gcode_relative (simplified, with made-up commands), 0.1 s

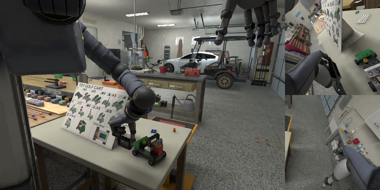R 442 -316 485, 0 0 -100, 100 0 0, 96, tips 15 -12 123, 21 106 124, 4 106 125, -13 107 122, -28 104 102. L 258 -27 120, 0 0 -100, 49 -87 0, 38, tips 15 -11 124, 14 -83 125, 7 -44 63, -10 -42 56, -22 -42 51. Base. Camera 83 -595 458, 39 89 -25, 92 -40 1

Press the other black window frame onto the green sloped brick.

T2 G91 G1 X8.1 Y7.6 Z-2.2 A-0.4 B-0.4 C7.5 S22.6
